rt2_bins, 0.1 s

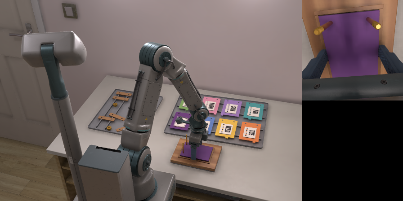R 373 -169 41, 0 3 -100, 100 -5 0, 89. Base. Camera -898 -452 1285, 75 28 -59, 31 -95 -6

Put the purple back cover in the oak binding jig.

0 128 128 127 128 128 128 58 128 128 128
